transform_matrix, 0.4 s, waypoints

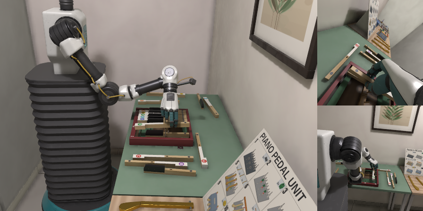R 492 -367 83, 3 -5 -100, -12 -99 5, 8, tips 15 36 124, 24 58 125, 6 59 125, -10 42 56, -22 42 51. Base. Camera 327 -1432 665, 8 91 -42, 100 -8 2
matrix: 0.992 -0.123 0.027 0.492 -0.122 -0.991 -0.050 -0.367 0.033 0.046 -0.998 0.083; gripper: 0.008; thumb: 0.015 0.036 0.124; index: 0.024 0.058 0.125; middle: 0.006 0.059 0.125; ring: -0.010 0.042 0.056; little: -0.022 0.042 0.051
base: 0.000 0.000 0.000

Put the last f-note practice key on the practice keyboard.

matrix: 0.992 -0.121 0.026 0.492 -0.119 -0.992 -0.051 -0.365 0.032 0.048 -0.998 0.075; gripper: 0.000; thumb: 0.017 0.050 0.119; index: 0.023 0.051 0.123; middle: 0.006 0.053 0.122; ring: -0.011 0.043 0.056; little: -0.021 0.041 0.052
